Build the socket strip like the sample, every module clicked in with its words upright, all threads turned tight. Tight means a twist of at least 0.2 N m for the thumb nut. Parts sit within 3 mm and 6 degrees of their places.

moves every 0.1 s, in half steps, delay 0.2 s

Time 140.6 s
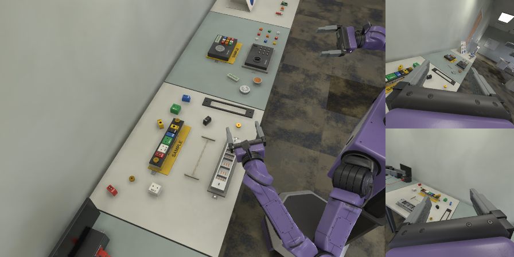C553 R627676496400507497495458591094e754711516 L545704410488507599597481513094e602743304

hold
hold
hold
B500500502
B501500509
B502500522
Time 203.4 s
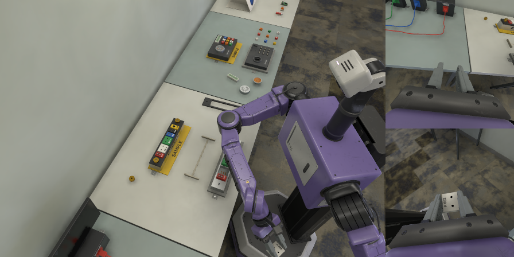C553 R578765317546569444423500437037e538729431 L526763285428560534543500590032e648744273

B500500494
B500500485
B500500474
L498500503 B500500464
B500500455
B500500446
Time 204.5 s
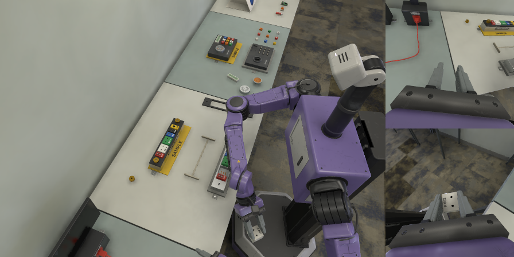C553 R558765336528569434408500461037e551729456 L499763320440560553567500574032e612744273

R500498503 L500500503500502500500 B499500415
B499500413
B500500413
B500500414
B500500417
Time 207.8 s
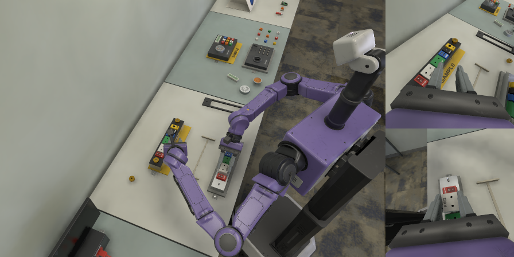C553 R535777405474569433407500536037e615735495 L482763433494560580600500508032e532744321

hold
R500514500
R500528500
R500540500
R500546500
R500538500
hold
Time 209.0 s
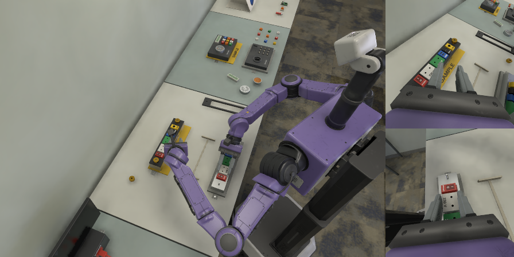C553 R535780405473568432407499536037e616737494 L482763433493560580600500508032e532744321

R502500501505500497513
hold
R500498500
hold
hold
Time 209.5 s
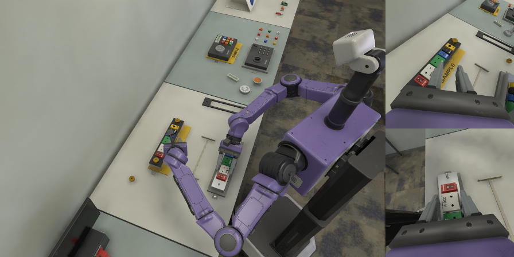C553 R536780405474569433407500536050e615736494 L482763433494560580600500508032e532744321

hold
R500484500499504502500
R499466507497512500500
R499454527497530500500
R499452556497546500500
R504458595496558502500
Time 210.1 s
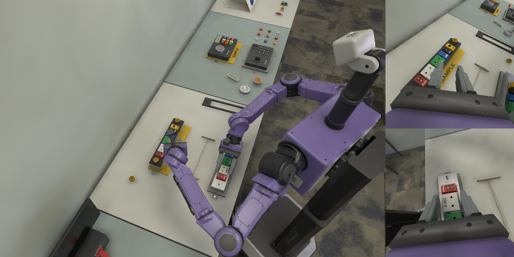C553 R535778405472569434408500539050e616734496 L482763433494560580600500508032e532744321

R509468630495562503500
R515480655496564505500
R519490669496562505500
R520496674498564503500
R518498676498566503500e614512550
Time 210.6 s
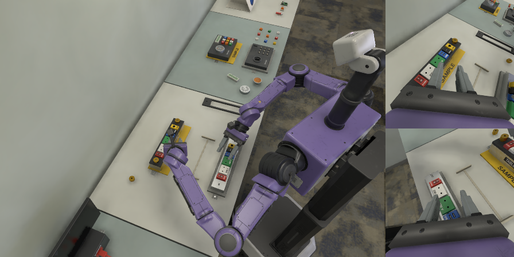C553 R536771426447567448429500571050e632730511 L482763433494560580600500508032e532744321

R520500677498570503500
R520500680498572503500
R522502681499570504500
R522502681499568504500
R523506680501566506500
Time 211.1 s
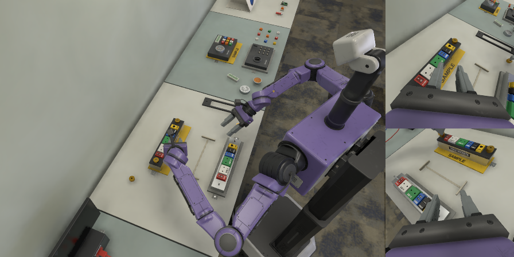C553 R540770461428565475467500595050e653732519 L482763433494560580600500508032e532744321

R523510680501564506500
R525516668501564506500
R523518654502562504517e541518497
R521520619500554503500
R514518585502542501500
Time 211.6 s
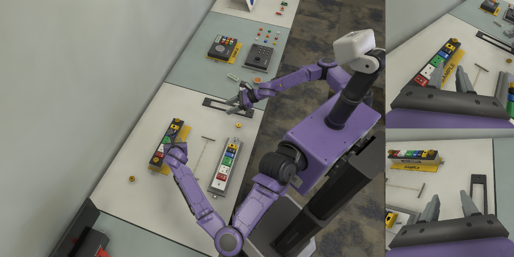C553 R544771495422562508510500599050e666734520 L482763433494560580600500508032e532744321

R508514547502528501500
hold
hold
R502502501500502500500
hold
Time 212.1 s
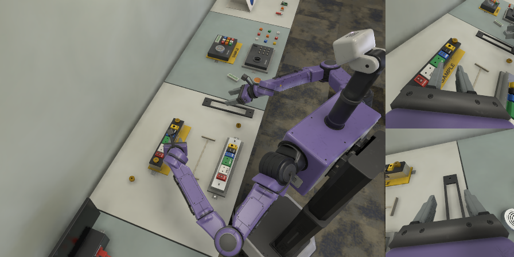C553 R546774509425561527533500594067e667736520 L482763433494560580600500508032e532744321

hold
R500500500
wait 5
R500520500
R499540502500498500500
R499564502
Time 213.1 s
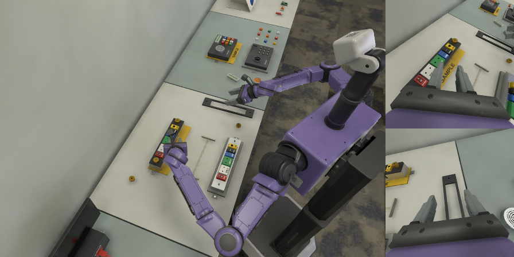C553 R546775509425561527534500594067e667736520 L482763433494560580600500508032e532744321

R498574503500496500500
R499574502
R499562502
R500542500
hold
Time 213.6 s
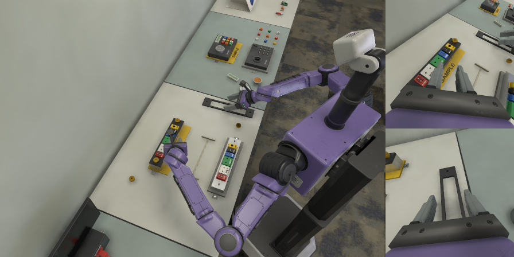C553 R546787509425561525532500595067e667742518 L482763433494560580600500508032e532744321

hold
R503502500500500500480
hold
hold
R500500500
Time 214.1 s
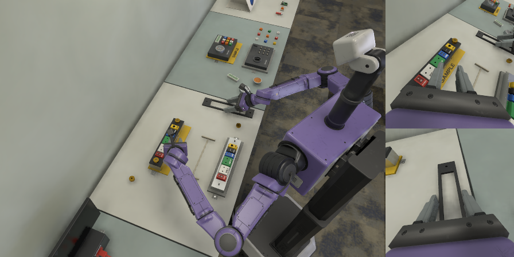C553 R546790509425561525532500595057e667743517 L482763433494560580600500508032e532744321

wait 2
R500476500500496500500
R500448497500490500500e507474511
R497408490500472500500e517446521
R496386473500452500500e517428524
R491394431500436500500e510426523
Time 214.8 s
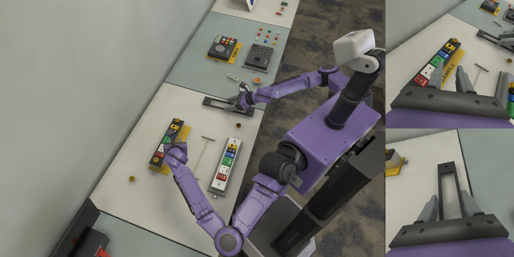C553 R546785509424561522527500596057e668739518 L482763433494560580600500508032e532744321

R487422388499426502500e492440517
R484458347499424502500e468466508
R483480323499422502500
R484494311500422500500
R485498307500422500500
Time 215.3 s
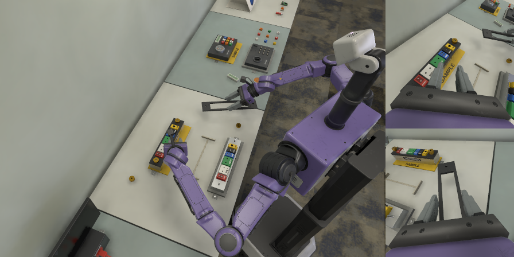C553 R544770488422561486482500598057e666729522 L482763433494560580600500508032e532744321

R487500305500422500500
R488502306499422502500e396510476
R490502308499422502500e388520464
R491502309497424500500
R492500317497426500500
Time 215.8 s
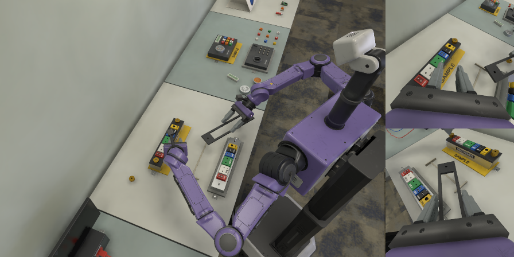C553 R541771451439561449435500576057e648729519 L482763433493560580600500508032e532744321

R495498330499430502500
R497498359499442502500
R498498393499456502500
R500498436500474500500
hold
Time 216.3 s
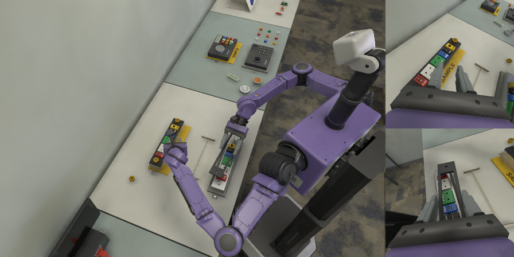C553 R540771420467561428409500541057e627733507 L482763433494560580600500508032e532744321

hold
R501500498
hold
hold
hold
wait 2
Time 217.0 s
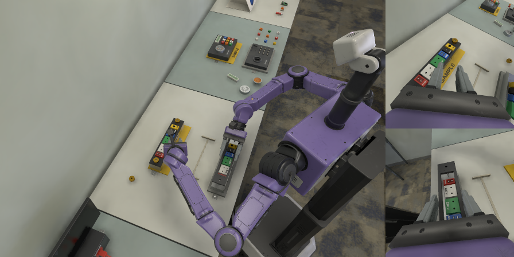C553 R540771416471561426407500536057e624733505 L482763433494560580600500508032e532744321

R500512500
R500524500499498502500
R500532500
R500532500
R500528500
R500526500
R500518500
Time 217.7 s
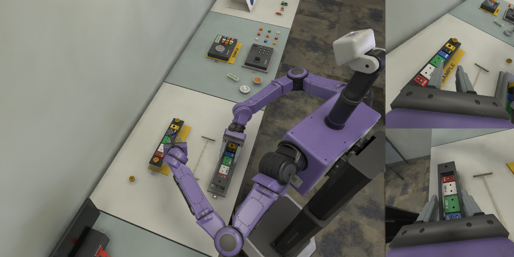C553 R540776416472560425406500535057e625736504 L482763433494560580600500508032e532744321

hold
hold
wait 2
R500510500
R500520500
R500522500
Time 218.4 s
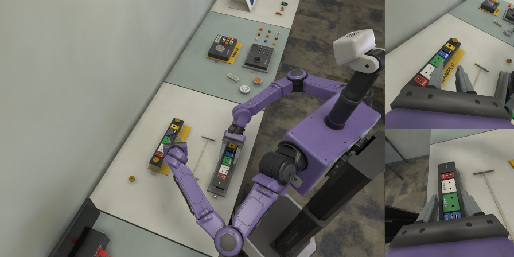C553 R540778416472560425407500535057e625737504 L482763433494560580600500508032e532744321

hold
hold
hold
R500502500500500500513
hold
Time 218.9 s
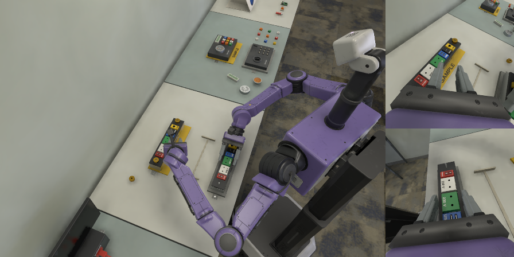C553 R540781416472560425406500535057e625738503 L482763433494560580600500508032e532744321

hold
hold
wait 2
R502484501504500498500 L492500497497490500508
R504468508511500496500 L483502492496476499500
R510456526527500488500 L471504485490458497500
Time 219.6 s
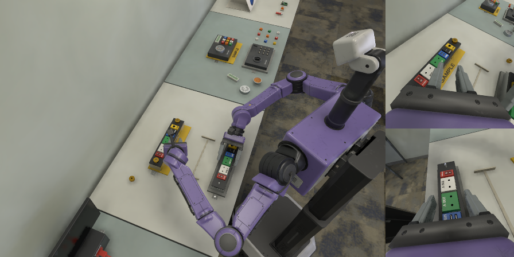C553 R540781416472560425406500535070e625738503 L482763433493560580600500508033e532744321

R519454553544500484500 L462504480485444496500
R533464593555500480500 L456502475484432495500
R543474629557500479500 L452502474484426495500
R550486655556500478500 L451502471483422492500
R556494667552500480500 L452504470485422490500e461466517
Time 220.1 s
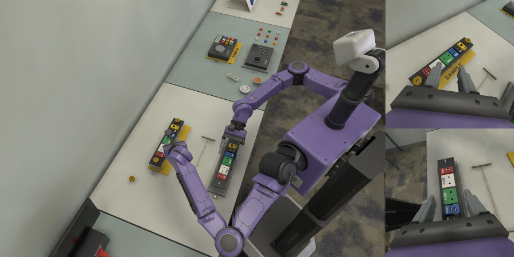C553 R543774425477577441406500535070e623720507 L475764429472567569592500538040e532742320

R558502671550500479500 L454502468486420489500
R556508670550500479500 L453504465487420487500
R555516662554500477500 L453502465488420486500
R549520647554500477470 L456504465490420484500
R540522616549500480500 L458504466491420483500
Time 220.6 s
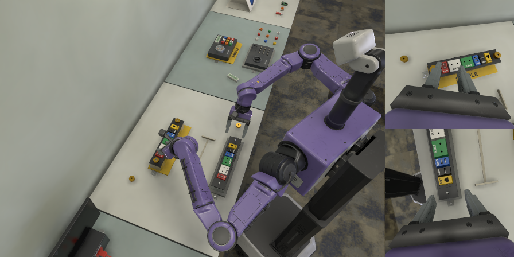C553 R553774456489595471407500536070e632703512 L466765423448576540561500579040e523733324

R530518585538500484500 L461504466494420482500
R516514551526500490500 L463502466497420482500
L465502467497422482500
R503502510 L465502467499422482500
L462504467501422480500
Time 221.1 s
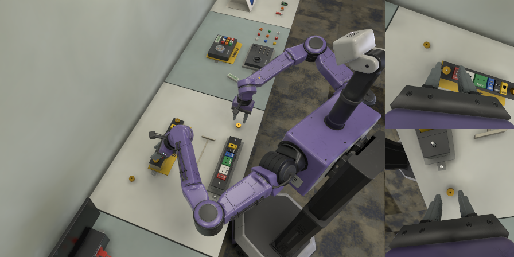C553 R559777476499600498407500536040e632695511 L458766417445583507512500599040e512710334

R502500501 L461504469505422481500
L462504470507422482500
L464506471508422483500
L466506473510422485500
L466508475511422483500
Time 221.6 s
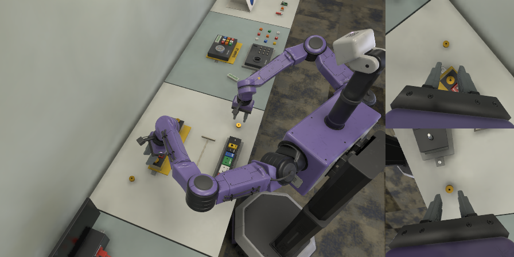C553 R559777476500600500407500536040e631695510 L451767410460590483460500592040e507698347

L467508477512422484500
L469510481516422487500
L471510482516422490500
L472512483517422491500
L472512483518424494500
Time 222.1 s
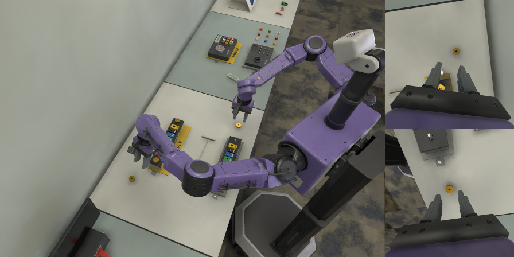C553 R559777476500600500407500536040e632695510 L444769405482595474419500558040e505697356

L474514484519424495500
L473516486518422497500
L474516487520422498500
L475516490520422501500
L476516491519422502500
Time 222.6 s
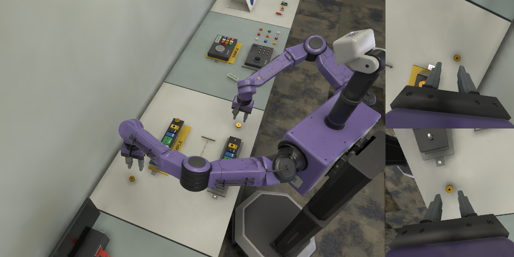C553 R559777476500600500407500536040e632695510 L439772402498598481400500509040e503700360

L476518491519424505500
L478518493518426507500
L478518493517430508500
L484514495512442507500
L488510496511456506500
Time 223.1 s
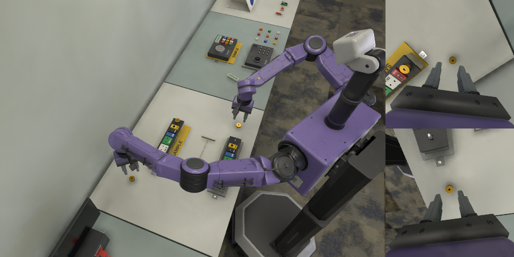C553 R559777476500600500407500536040e632695510 L434775401502600494409500458040e503704359

L493506499506474505500
L496504499503486502500
hold
hold
hold
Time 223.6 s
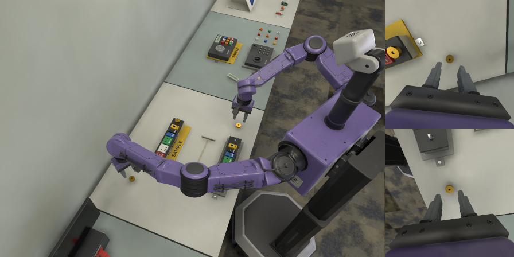C553 R559777476500600500407500536040e632695510 L432777400500600500422500437040e503705357

R503518500 L501516498
R503536500 L502536497
R503558500 L504556495
R502566501 L502568497
R500566500 L502566497
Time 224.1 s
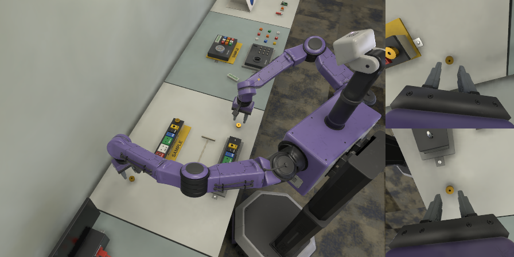C553 R560781476500600500407500536040e631697511 L432781400500600500422500437040e503707358

R502556501 L501556498
R500538500 L501536498
hold
hold
R502502501500500500474 L500502500500500500474
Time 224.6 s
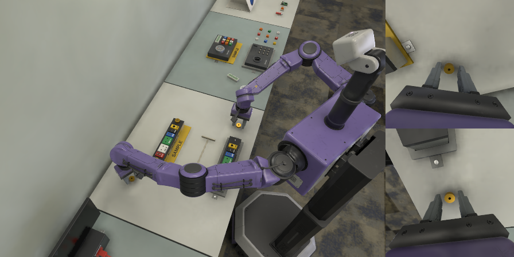C553 R560791476500600500407500536040e629703511 L433791399500600500422500437040e502710359

hold
hold
L502500501
hold
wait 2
R500480500500496500500 L503476500500506500500
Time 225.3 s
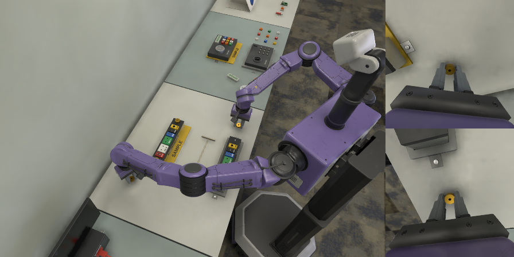C553 R560792477500600500407500536023e629703511 L433791399500600500422500437024e502710360

R500458503500490500500 L506448502500514500500
R500428510499476502500 L518410512500528500500
R501406524500464500500 L540388524501542498500
R500398554500450500500 L572388545500554500500
R500402580500442500500 L602406561498560499500
R497424600500442500500 L627436578498558499500
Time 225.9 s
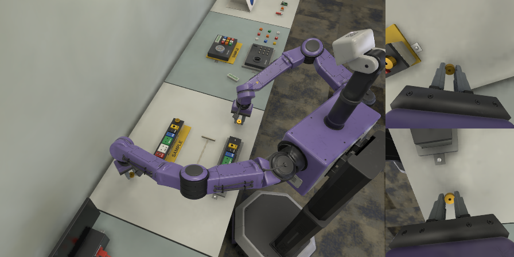C553 R560781479500600500403500523023e633696511 L436779401500600500414500450024e504705353

R496448604500448500500 L641464587498556499500
R498472593500460500500 L647484592500552500500
R498488573500472500500 L650494594501550498500
R499496546500484500500 L650498594501550498500
R500498523 L653500594500550497500
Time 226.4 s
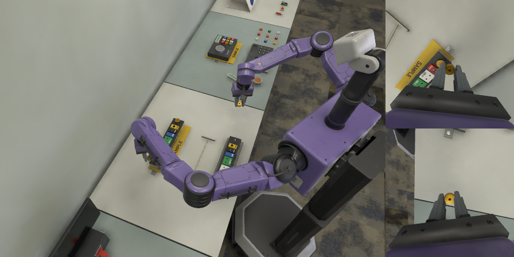C553 R559769497500600499401500489023e639691513 L460768417499600500401499485024e506702347

L653500594500550497500
L654500592500550497500
L653500594501550498500
L651502592501548498500
L647502589501548498500
